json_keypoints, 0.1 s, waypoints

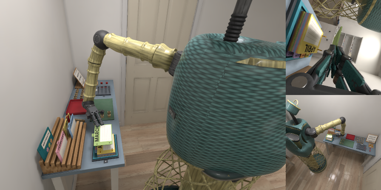R 507 -345 924, -38 91 -13, -3 13 99, 2. Base. Camera 441 429 1596, -23 -84 -50, -97 21 8
{"arm": {"points": [552.5, -454.4, 939.6, 507.0, -346.2, 912.5, 506.3, -343.2, 934.8]}, "base": [0.0, 0.0, 0.000]}

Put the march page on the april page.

{"arm": {"points": [538.6, -446.7, 909.4, 492.3, -338.4, 884.5, 492.1, -335.7, 904.3]}, "base": [0.1, 0.0, 0.001]}
